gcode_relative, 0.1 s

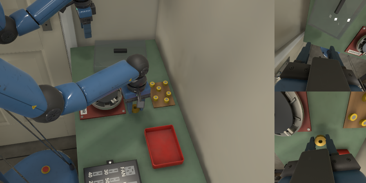R 525 -41 51, -1 0 -100, 100 1 -1, 35. L 430 330 162, 0 0 -100, 0 -100 0, 60. Base. Camera 295 -640 908, 24 60 -76, 94 -33 3

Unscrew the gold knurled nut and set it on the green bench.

T1 G91 G1 X0.1 Y-1.4 Z-6.8 A-0.1 B0.4 C-1.5 S0.4
